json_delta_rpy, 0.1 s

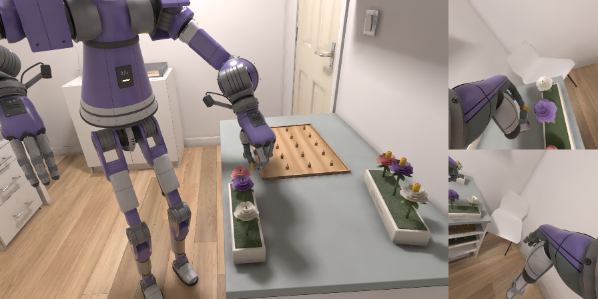R 379 -302 273, 0 0 -100, 100 0 0, 96, tips 15 -12 123, 21 106 124, 4 106 125, -13 107 122. L 555 107 170, 0 0 -100, -99 16 0, 2, tips 18 -34 106, 18 -58 108, 6 -45 63, -11 -42 56. Base. Camera 994 -301 542, -72 52 -47, 61 79 -6

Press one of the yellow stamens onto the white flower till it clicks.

{"left": {"position": {"x": 13.3, "y": -17.9, "z": -0.2}, "rotation": {"roll": 0.2, "pitch": 0.0, "yaw": -2.6}, "grip": 0.00}}
